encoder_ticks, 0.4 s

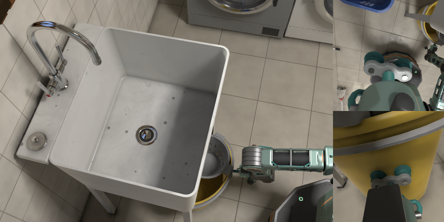R joints 82 -8 -9 104 -2 113 4, 512 -233 170, 99 14 1, 14 -99 2, 40. L joints 156 6 5 59 -49 -100 50, 544 226 763, 0 0 -100, 0 -100 0, 40. Torso joints 68. Camera 507 353 1989, 19 -41 -89, -96 -26 -8
2978,1962,1947,3236,2020,3336,2096,40,3822,2120,2100,2724,1496,907,2613,40,68

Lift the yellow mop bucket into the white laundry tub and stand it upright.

3032,1964,1969,3323,2014,3273,2079,40,3822,2120,2100,2724,1496,907,2613,40,68
